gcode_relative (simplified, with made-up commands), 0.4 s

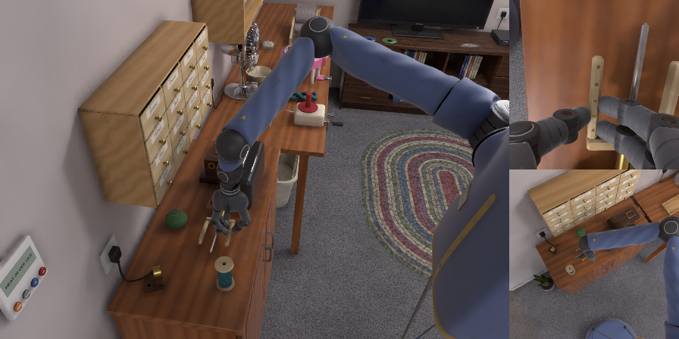R 789 -93 66, 5 -5 -100, 99 17 4, 6, tips 0 -15 177, 15 13 178, -15 13 178. Camera 424 762 1074, 24 -73 -63, -95 -32 0

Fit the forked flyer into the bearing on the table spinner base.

G91 G1 X0.2 Y-0.1 Z1.4 A0.0 B0.0 C0.0 S0.0
